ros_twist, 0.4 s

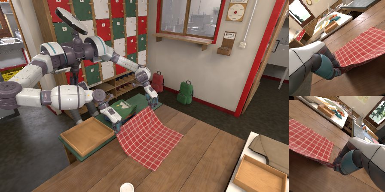R 730 -164 171, 5 0 -100, 100 0 5, 0, tips 19 51 153, 30 63 155, 6 62 154. L 727 209 172, 5 0 -100, -100 -1 -5, 0, tips 21 -48 154, 30 -64 155, 6 -60 154. Base. Camera 1380 -661 902, -56 66 -51, 76 65 2

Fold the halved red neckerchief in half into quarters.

right_twist: {linear: {x: 0.069, y: 0.005, z: 0.003}, angular: {x: -0.01, y: 0.03, z: 0.00}}
right_gripper: {position: 0.000}
right_thumb: {thumb_x: 0.000, thumb_y: 0.000, thumb_z: 0.000}
right_index: {index_x: 0.000, index_y: 0.000, index_z: 0.000}
right_middle: {middle_x: 0.000, middle_y: 0.000, middle_z: 0.000}
left_twist: {linear: {x: 0.066, y: 0.007, z: 0.000}, angular: {x: 0.01, y: 0.05, z: 0.02}}
left_gripper: {position: 0.000}
left_thumb: {thumb_x: 0.000, thumb_y: 0.000, thumb_z: 0.000}
left_index: {index_x: 0.000, index_y: 0.000, index_z: 0.000}
left_middle: {middle_x: 0.000, middle_y: 0.000, middle_z: 0.000}
cmd_vel: {linear: {x: 0.000, y: 0.000}, angular: {z: 0.000}}
